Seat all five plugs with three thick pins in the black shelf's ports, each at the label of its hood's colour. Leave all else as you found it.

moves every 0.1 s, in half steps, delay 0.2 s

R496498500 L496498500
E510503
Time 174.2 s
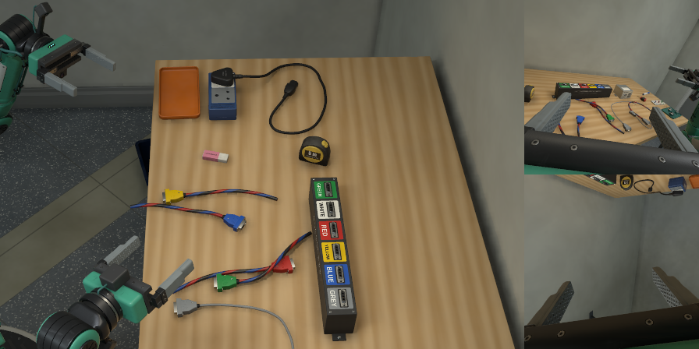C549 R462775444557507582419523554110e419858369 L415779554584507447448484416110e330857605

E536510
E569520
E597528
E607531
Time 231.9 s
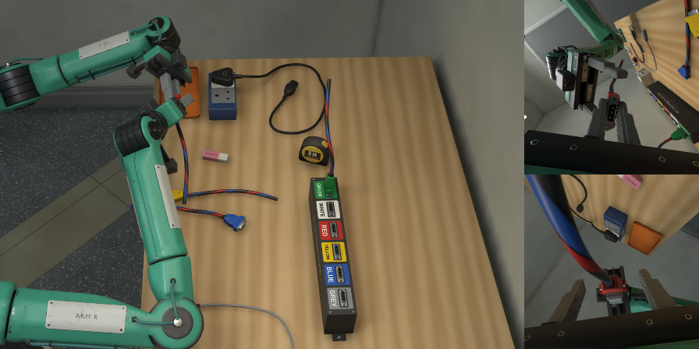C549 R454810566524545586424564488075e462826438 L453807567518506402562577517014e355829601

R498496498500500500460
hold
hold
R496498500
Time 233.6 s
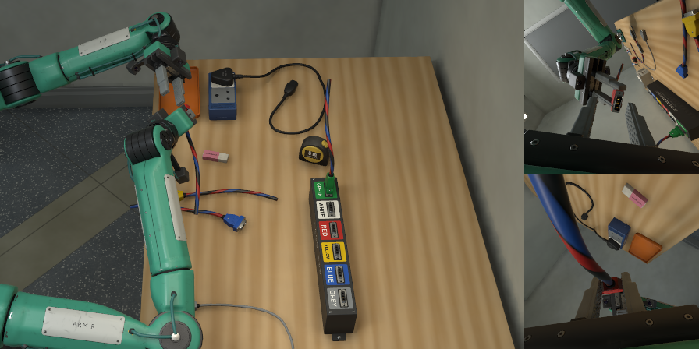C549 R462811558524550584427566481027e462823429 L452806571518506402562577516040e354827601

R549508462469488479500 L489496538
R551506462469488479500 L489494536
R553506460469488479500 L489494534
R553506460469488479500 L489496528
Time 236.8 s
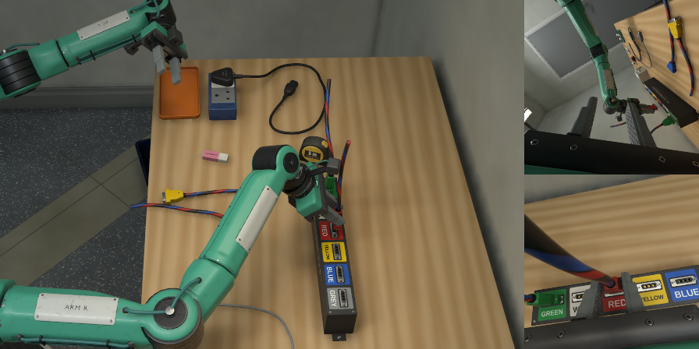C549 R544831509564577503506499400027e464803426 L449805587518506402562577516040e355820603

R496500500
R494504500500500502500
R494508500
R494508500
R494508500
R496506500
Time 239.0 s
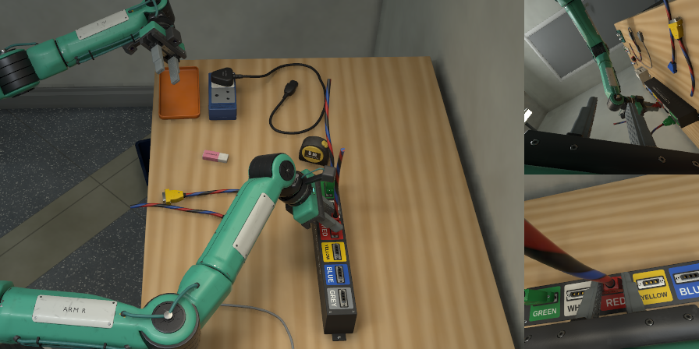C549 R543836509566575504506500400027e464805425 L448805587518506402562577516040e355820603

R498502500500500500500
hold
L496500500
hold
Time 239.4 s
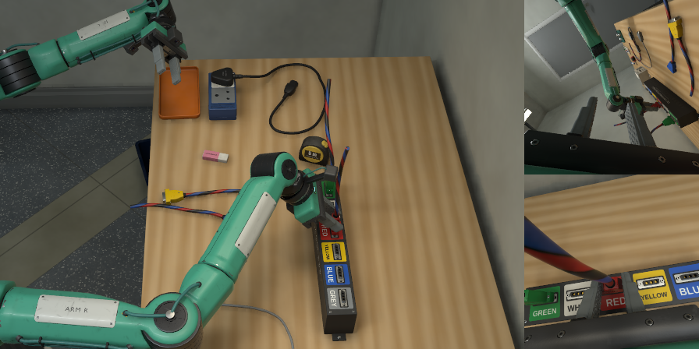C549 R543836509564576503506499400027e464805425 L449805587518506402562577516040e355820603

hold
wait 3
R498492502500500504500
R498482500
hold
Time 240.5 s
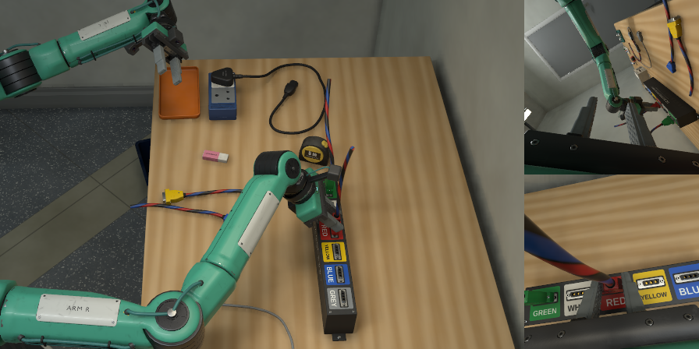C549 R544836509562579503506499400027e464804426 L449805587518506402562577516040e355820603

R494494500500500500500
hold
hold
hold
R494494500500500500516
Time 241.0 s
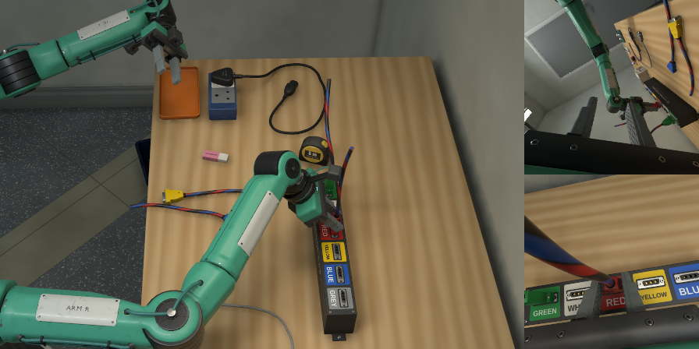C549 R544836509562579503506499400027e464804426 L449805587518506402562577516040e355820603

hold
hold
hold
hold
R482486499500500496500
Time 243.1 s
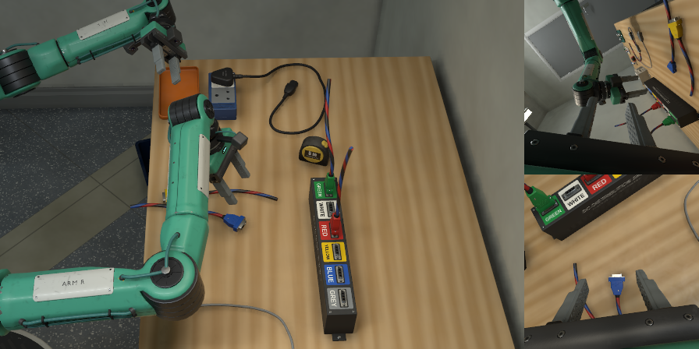C549 R490831525542590488465504406066e463792438 L449805587518506402562577516040e355820603

R490552502504514506500
R496528500512536500500
R498510498522564493500
R498500498532586487500
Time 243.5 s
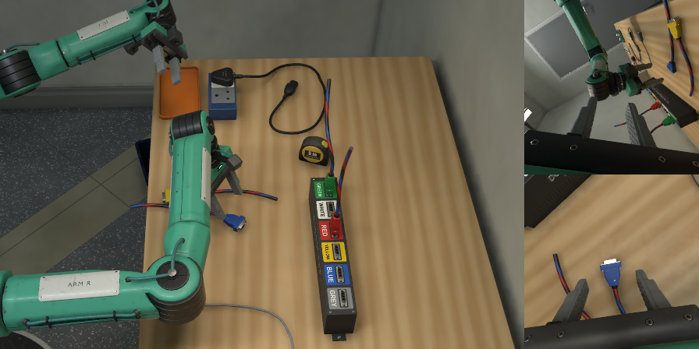C549 R485847526534593485453503412066e464800441 L449805587518506402562577516040e355820603

R498498500537598483500
R498496500539604483500e500498506 Le508494494
R498498500537604483500
R498496498537604483500
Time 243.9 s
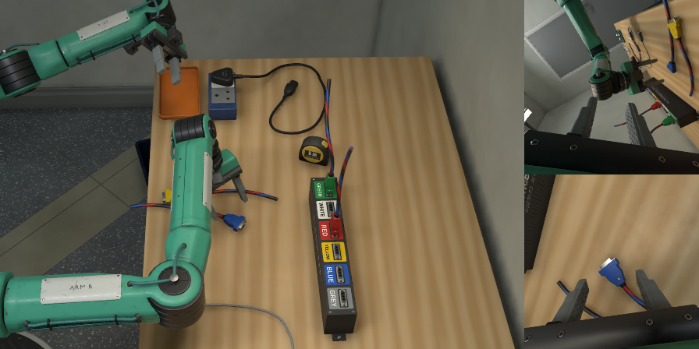C549 R485848526533593485414523454066e464804441 L449805587518506402562577516040e355820603

R498498500539604483500e500514506
R498498500539604483500e500492504 Le508494494
R498498500539604483500
R498496498539606483500
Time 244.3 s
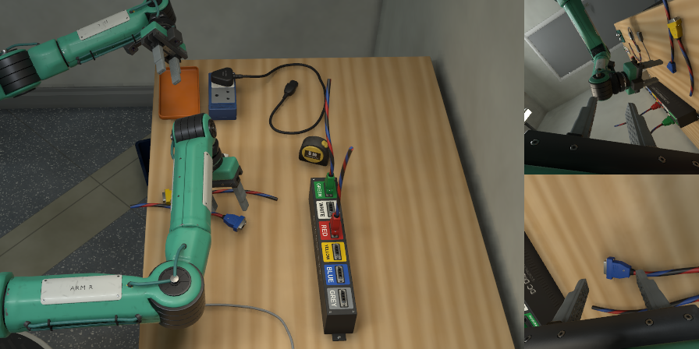C549 R485848526533593485413536532066e464804441 L449805587518506402562577516040e355820603

R498498498539604483500e500504506 Le508494494
R498500500537604483500e500488504 Le510494494
R496496500537604483500
R496498500535594485500
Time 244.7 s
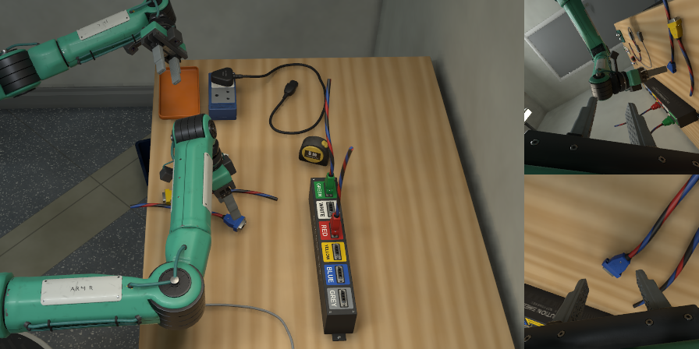C549 R486848526533593485466526590066e464804441 L449805587518506402562577516040e355820603

R498498500530582487500e502508504
R498498498518552493500
R498496500508522496500
hold
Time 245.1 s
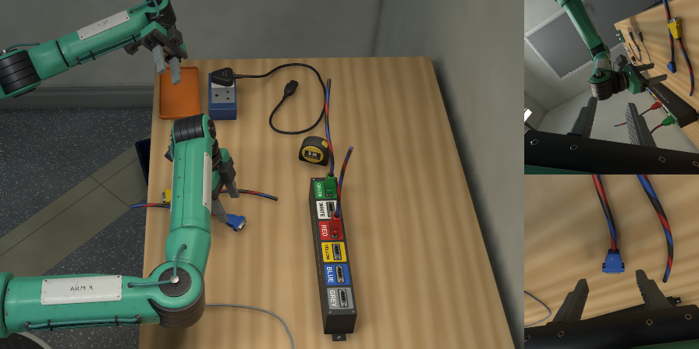C549 R485849526533593485534503594066e464804441 L449805587518506402562577516040e355820603

R498498500
R498498498500500500481
R500504500
R502514502e500502506
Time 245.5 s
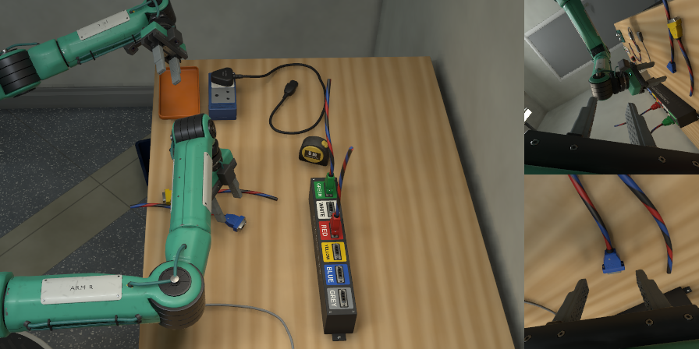C549 R485848526533593485543499590066e464804441 L449805587518506402562577516040e355820603

R502526502498500500500
R502532502498502500500
R502536502
R500534502
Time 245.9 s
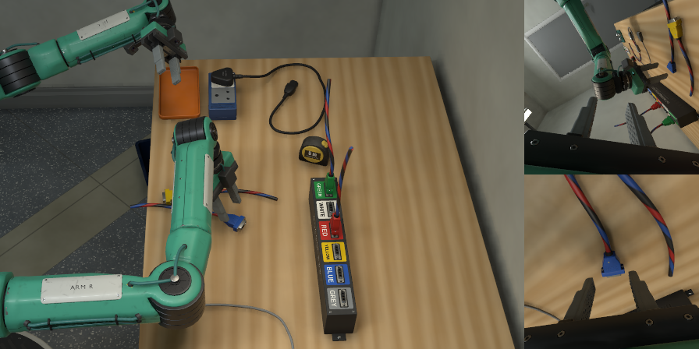C549 R486852526533593485544499590047e464805441 L449805587518506402562577516040e355820603

R498528500
R498520500500500500500
R498510498
hold
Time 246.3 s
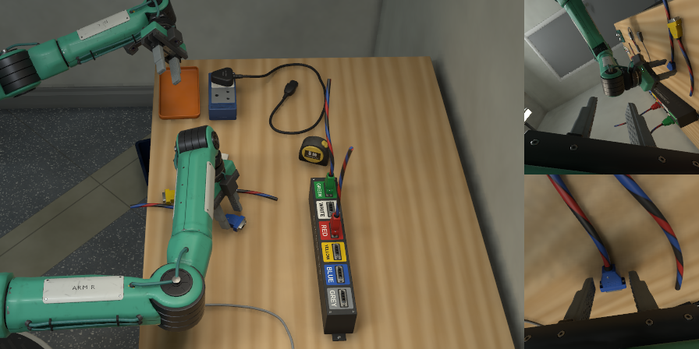C549 R486859527533593484544500590047e464808442 L449805587518506402562577516040e355820603

hold
R498498500500500500460
R498498500500500500460
R498498500500500500460
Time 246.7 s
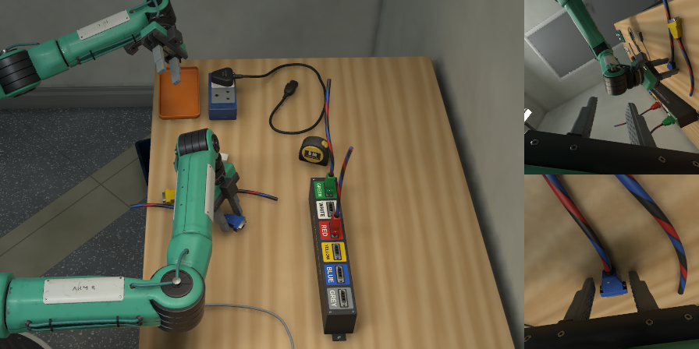C549 R486861527533593484545500590047e464809442 L449805587518506402562577516040e355820603

R498498500500500500490
R498498500500500500490
R498498500500500500490
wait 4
R496472500 L500502490500498498504
R496444500 L505504484498498494500
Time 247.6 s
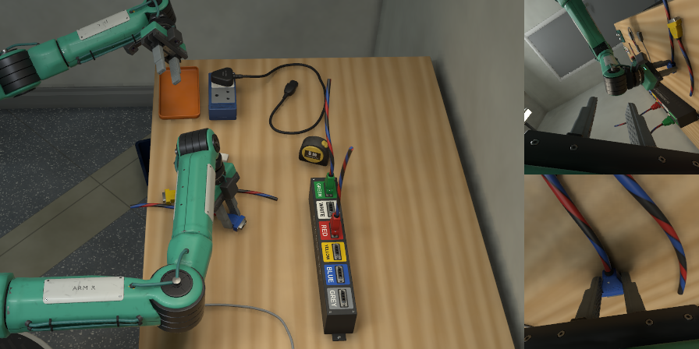C549 R487861527532593484545500589027e464809442 L449805587518506402562577516040e355820603

R496414500 L505506482496496492500
R496398500e498434506 L505506480494494488500
R490396508504496494500e496424502 L505508480494494486500
R483404515508490488500 L507506482494494486500
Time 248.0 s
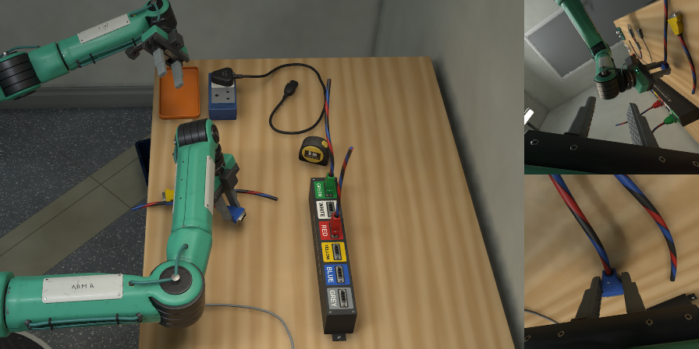C549 R486851527532593484544500590027e464805442 L450806584520504402564575517044e354822603

R481424521513484482500 L507506482494494488500
R483440523517480481500 L507506482494494488500
R481450525521478477500 L507506482496494486500
R477454527521476477500 L509504482496494486500
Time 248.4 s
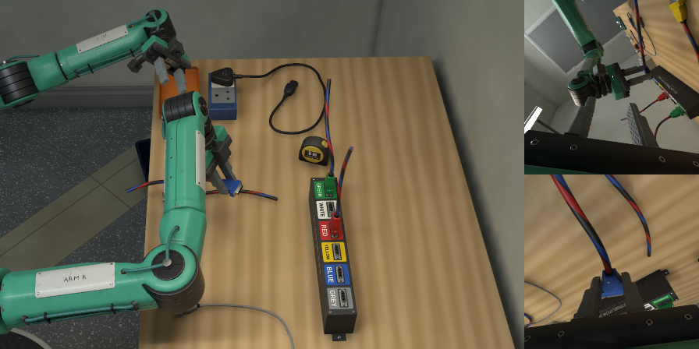C549 R484832530540591491538492592027e463792442 L452808581525498403570569516044e353829602

R473456531519476477500 L507502480494494486500
R473458533519478477500 L507502480494494488500
R469460535519478477500 L507504482494494488500
R467462535519476477500 L507502482494492486500
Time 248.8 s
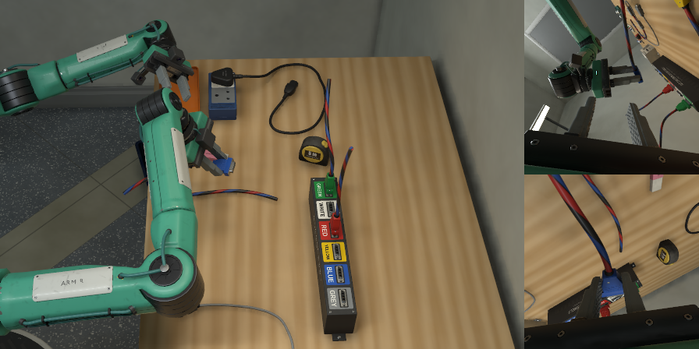C549 R480822536555583512519474595027e463790438 L454809577528492404576563517044e352834601

R465464537519476477500 L507500480494494486500
R465468537521478477500 L507498480494494486500
R465470535519478479500e500500500 L507498478494494488500
R467472531517480481500e500500500 L507500480494494488500
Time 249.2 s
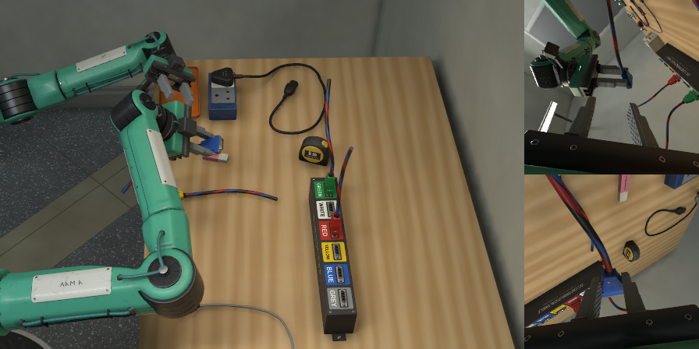C549 R474814543564569532498460591027e463789437 L456810573532485406581556519044e351840599

R471476525515484484500e500502502 L507496478496494488500
R479484519507486484500e500502504 L509494472496494488500
R488490512481474473500e498486500 L511492466
R494494504453460460500e494468498 L511492466
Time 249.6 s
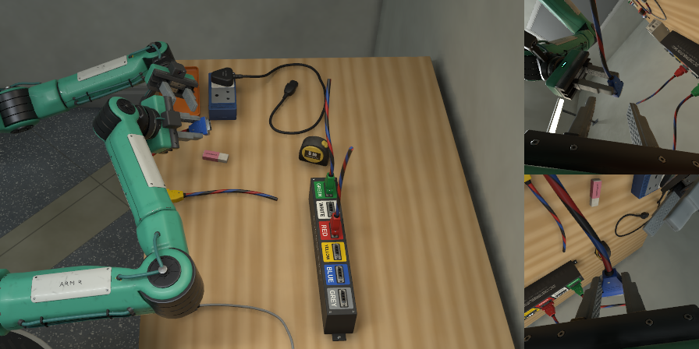C549 R467809550568555549479450584027e463789437 L458810569534479408585549520044e352844596

R498496498436450450500 L507492472
R498498498428446444500 L505494478
R496498500424444441500
R496498502424444441500 L498496496
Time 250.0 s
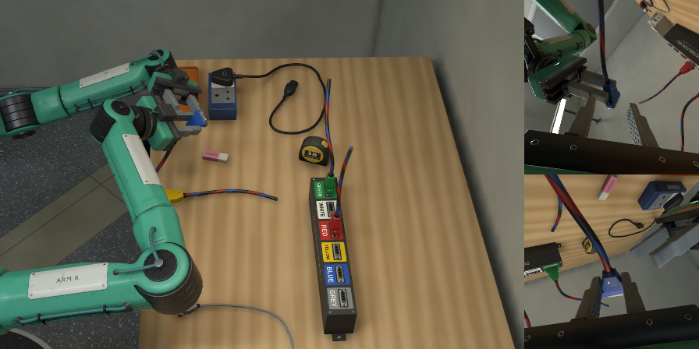C549 R466808552568551552447484584027e462783436 L461809562535477409586546521044e353846593

R496498500424442441500
R498498498424442441500
R498498498424442439500e482452501
R496498500426444441500
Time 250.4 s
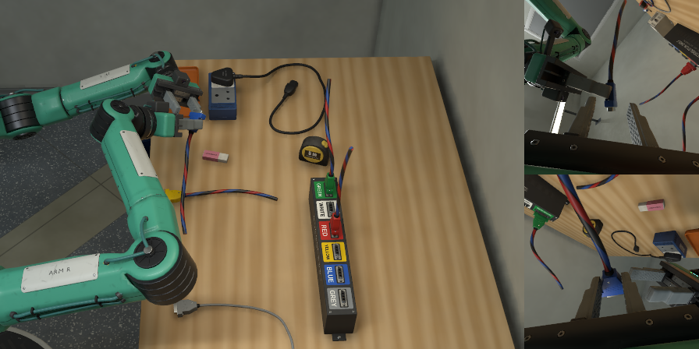C549 R466808552568552552427550546027e459774435 L462808561535477409586547521044e354846593

R496496500432450446500
R496496500443458456500e484464505
R498498500465474475500
hold
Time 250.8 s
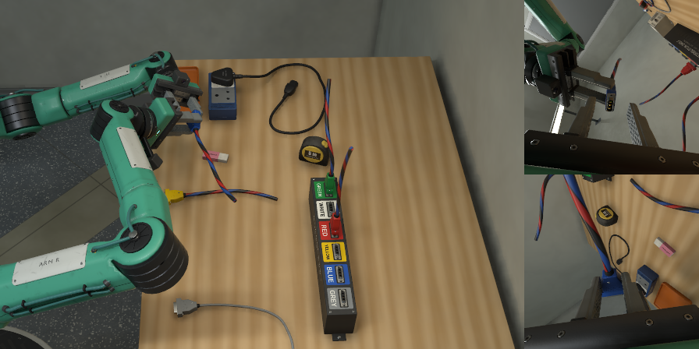C549 R466808552568551552450585482027e456764435 L462808561535477409586547521044e354846593

hold
hold
hold
L496498500500500498500
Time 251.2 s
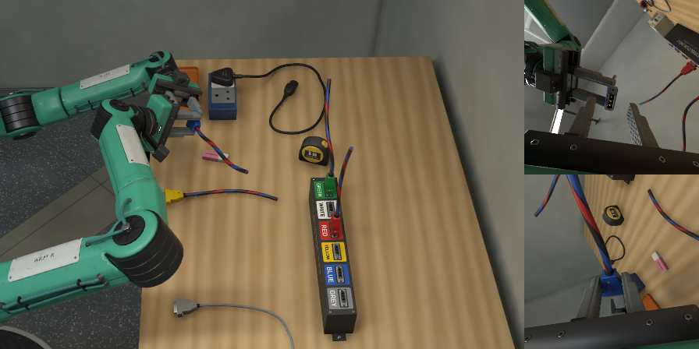C549 R466808552568552552463585463027e454761435 L462808561535477409586547521044e354846593

R496498500500500498500
hold
hold
hold
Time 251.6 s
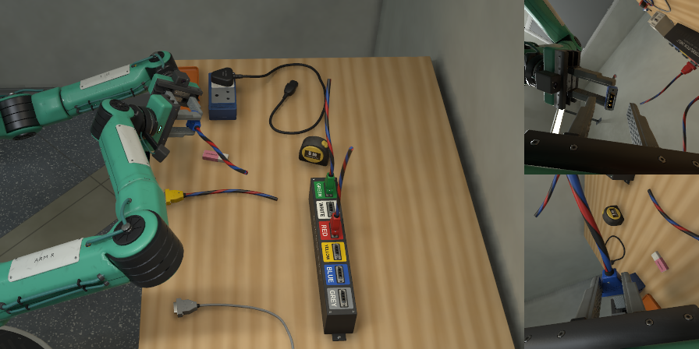C549 R466808552568552552463585464027e454761435 L461808561535477409586546521044e354846593

L502494490
L505490480
L507488472500502498500
L509488470
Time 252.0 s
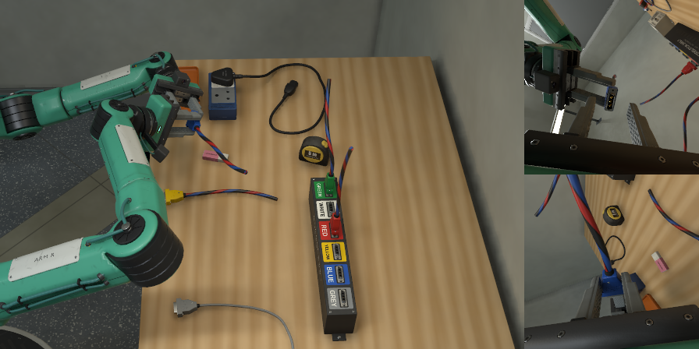C549 R466808552568552552463586464027e454761435 L462808560534477409586546521044e354846593

L507488472498502500500
L505492478
L500494488
hold
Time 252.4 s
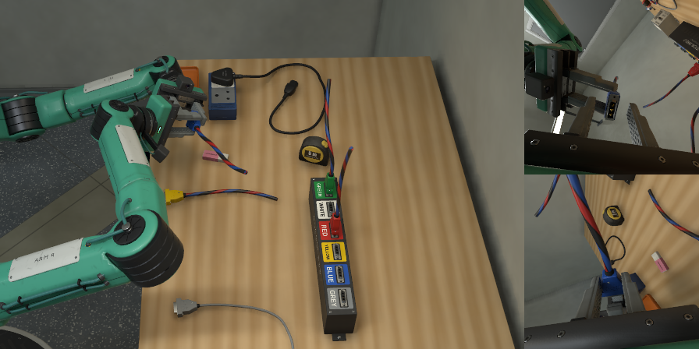C549 R466808552568552552463586464027e454761435 L464806554533476409587546519044e357845590

hold
L496498502500500498460
L498498500500500498460
L498498500500500500466
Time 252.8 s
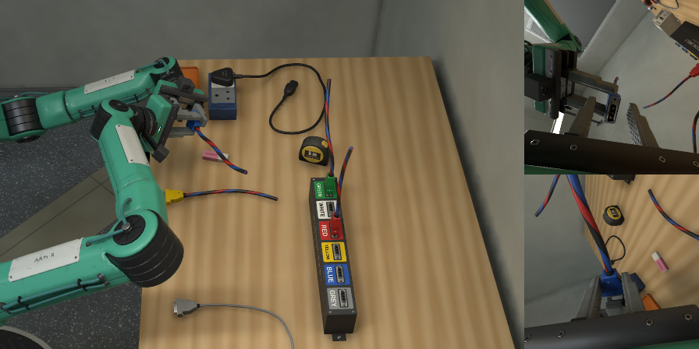C549 R466808552568552552463586464027e454761435 L464806553533476409587546519043e357845590

hold
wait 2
R498498500500500500540
R498498500500500500540
R498498500500500500540
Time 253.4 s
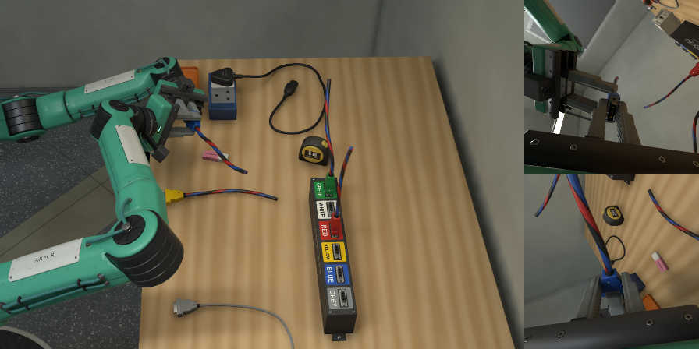C549 R466808552568552552463585464027e454761435 L465806553533476409587545519014e357845589

R496498500500500500520
hold
hold
R490492494
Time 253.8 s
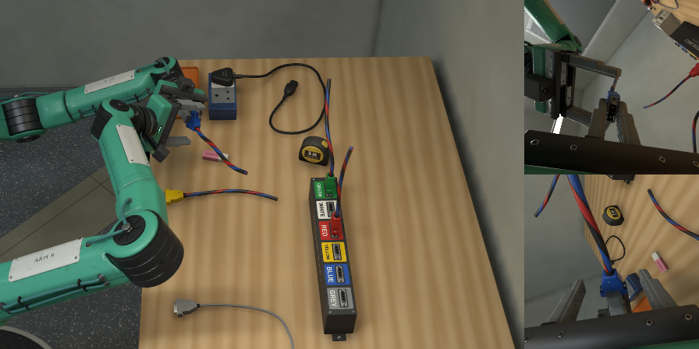C549 R466808552568552552463585464075e454761435 L465806553533476409587546519014e357845590

R481482481502496500500
R477478477504488504500 L496498498507496484500
R485484481510478508500 L496498498518488455500
R496492488514470512500 L498498498528482427500
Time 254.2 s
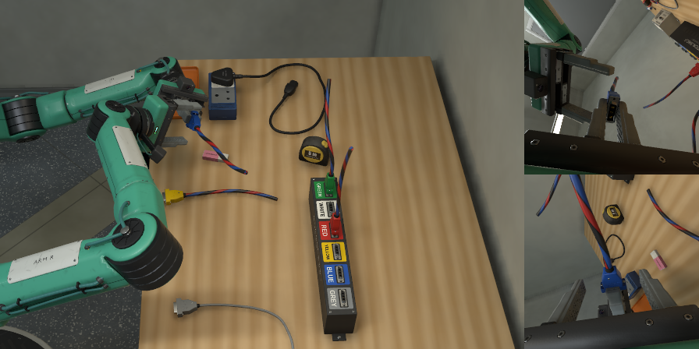C549 R464806550566552554463586464075e454761433 L465806553533476409587545520014e357845590

R504496490514468512500 L498498498533478411500
R504498494514468512500e504534438 L498498498537474403500e513514474
R500498496512470512500 L496498500537474399500
R500496496512474510500 L496496500537474397500
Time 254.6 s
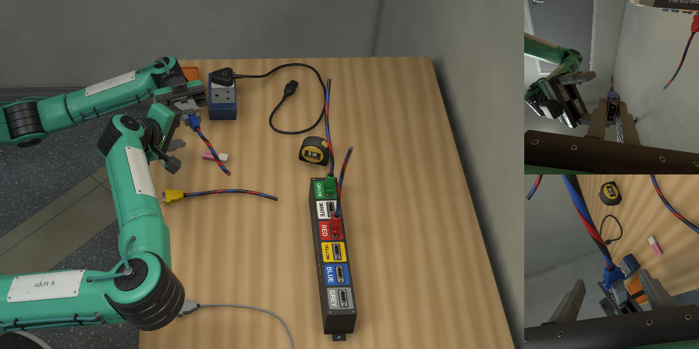C549 R464805547549551571463586464075e456767419 L465806553533476409593488536014e358846587

R502498494510480508500 L496496500537474399500
R504498496506486506500 L496498500539474399500
L496498500539474399500
L496498502537474399500
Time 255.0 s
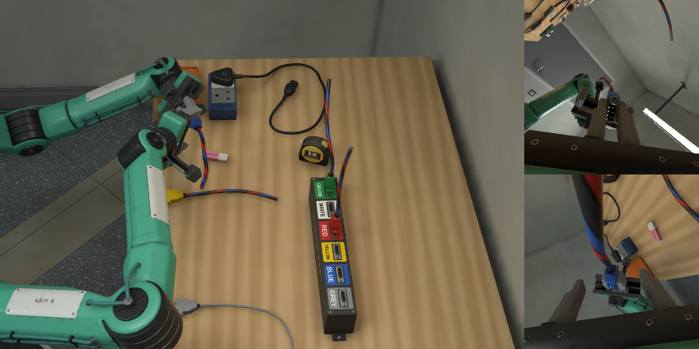C549 R465805546532548582463586464075e456773409 L465806553533476409549422538014e360849583

L496498500537474397500e513506476
L496496500537474397500
L498496498537474399500
L496496500537474399500
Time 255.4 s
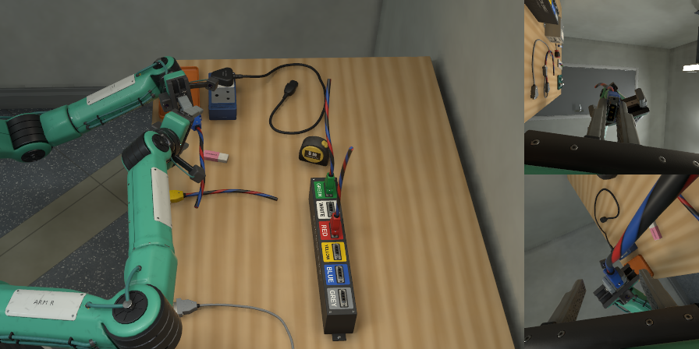C549 R465805546531548582463586464075e455773408 L464806553533476409475404516014e361850579

R496498500 L496498500537474399500
L496498500531480419500
L498498500515490458500
hold
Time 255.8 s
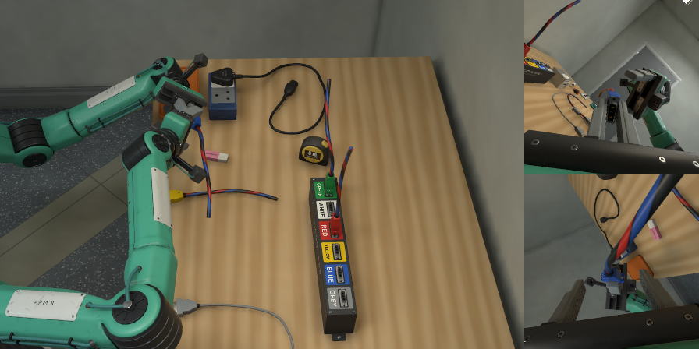C549 R465805546531548582463586464075e455773408 L464806553533476409418445485014e363851576

L496496500
hold
hold
hold
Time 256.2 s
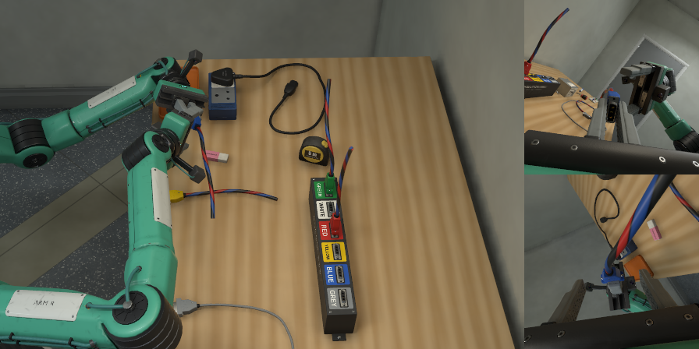C549 R465805546531548582463586464075e455773408 L465806553533476409413454481014e363851576

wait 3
R500500508
R503504516
R505510524
R507512526
R505510522
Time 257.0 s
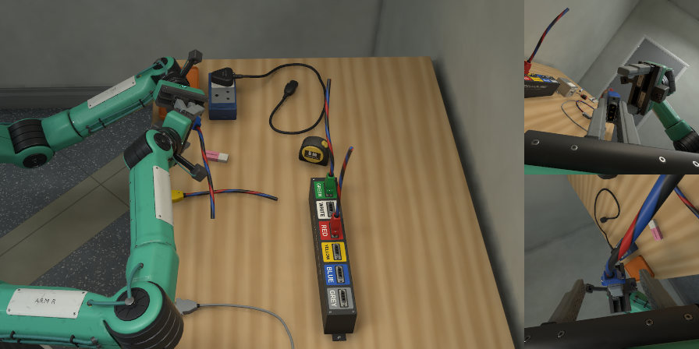C549 R466805548531548582463586464075e456773409 L465806553533476409413454481014e363851576

R503506516
R498502508
hold
hold
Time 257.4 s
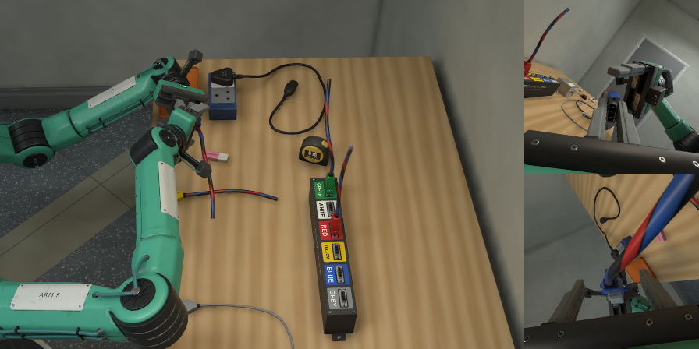C549 R468808552531548582463586464075e457774414 L465806553533476409413454481014e363851576

R498498500498500500460
R498498500498500500460
R496496500500500498460
R496498500500500498460
